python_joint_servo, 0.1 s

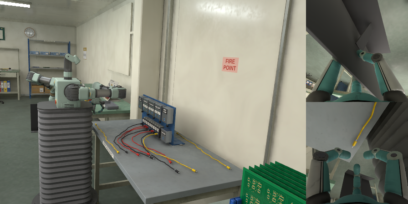R joints 89 -2 -87 123 120 -106 -19, 268 104 123, 0 11 -99, -100 2 0, 34, tips 0 -25 133, 22 13 133, -22 12 133. L joints 78 147 -107 112 -123 68 -136, -64 678 51, -2 25 -97, 3 -97 -25, 0, tips 0 7 146, 5 -6 146, -4 -6 145. Torso joints 375. Base. Camera -179 -2113 650, 40 90 -18, 91 -40 6
right.servo_j([1.550, -0.043, -1.522, 2.154, 2.094, -1.855, -0.339])
right.gripper.move(0.034)
right.move_thumb(0.000, -0.025, 0.133)
right.move_index(0.022, 0.013, 0.133)
right.move_middle(-0.022, 0.012, 0.133)
left.servo_j([1.370, 2.565, -1.864, 1.957, -2.143, 1.182, -2.370])
left.gripper.move(0.000)
left.move_thumb(0.000, 0.007, 0.146)
left.move_index(0.005, -0.006, 0.146)
left.move_middle(-0.004, -0.006, 0.145)
torso.move(0.375)
base.move(0.000, 0.000, 0.000)

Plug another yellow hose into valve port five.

right.servo_j([1.540, -0.044, -1.531, 2.153, 2.086, -1.856, -0.342])
left.servo_j([1.364, 2.570, -1.855, 1.964, -2.142, 1.185, -2.369])
left.gripper.move(0.057)
left.move_thumb(0.000, -0.031, 0.114)
left.move_index(-0.035, 0.021, 0.097)
left.move_middle(0.034, 0.020, 0.099)
